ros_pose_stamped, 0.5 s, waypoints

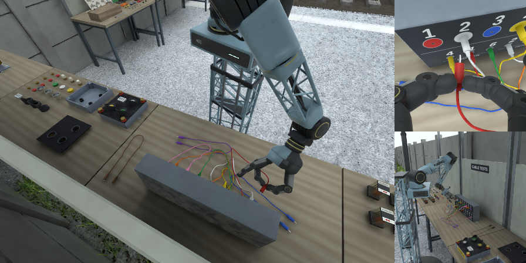R 430 533 188, 64 0 -77, 3 -100 2, 6, tips 0 -16 158, 30 94 177, 0 13 161, -30 94 176. Camera 781 546 855, -43 -46 -78, -70 71 -3
pose: {position: {x: 0.4305, y: 0.5328, z: 0.1881}, orientation: {x: 0.940, y: 0.019, z: 0.339, w: 0.006}}
gripper: {position: 0.0057}
thumb: {thumb_x: 0.0000, thumb_y: -0.0165, thumb_z: 0.1584}
index: {index_x: 0.0303, index_y: 0.0939, index_z: 0.1766}
middle: {middle_x: 0.0000, middle_y: 0.0125, middle_z: 0.1607}
ring: {ring_x: -0.0303, ring_y: 0.0944, ring_z: 0.1764}

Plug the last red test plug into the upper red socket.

pose: {position: {x: 0.4468, y: 0.5702, z: 0.1584}, orientation: {x: 0.936, y: 0.102, z: 0.336, w: -0.036}}
gripper: {position: 0.0000}
thumb: {thumb_x: 0.0000, thumb_y: 0.0005, thumb_z: 0.1472}
index: {index_x: 0.0303, index_y: 0.0938, index_z: 0.1765}
middle: {middle_x: 0.0000, middle_y: -0.0133, middle_z: 0.1433}
ring: {ring_x: -0.0303, ring_y: 0.0945, ring_z: 0.1764}
